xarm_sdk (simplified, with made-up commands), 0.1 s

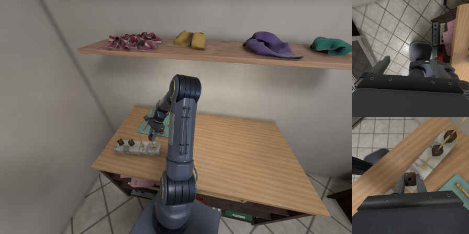R 353 -426 954, 18 47 -86, 93 -37 0, 27. L 370 246 1285, 0 0 -100, 0 -100 0, 110. Base. Head -64 43. Camera 7 -75 1577, 32 -65 -69, -90 -44 0
right.set_servo_cartesian([353.4, -425.7, 954.2, -179.9, -30.4, 68.3])
right.set_gripper_position(212)
left.set_servo_cartesian([370.1, 246.2, 1284.6, 180.0, 0.1, 0.0])
left.set_gripper_position(850)
base.move(0.0, 0.0, 0.0)
head.move(-64.1, 43.3)

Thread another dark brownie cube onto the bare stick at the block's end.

right.set_servo_cartesian([354.1, -425.4, 932.6, -179.8, -30.3, 68.3])
right.set_gripper_position(196)
left.set_servo_cartesian([370.4, 245.9, 1284.6, 180.0, 0.1, 0.0])
base.move(0.2, 0.1, 0.0)
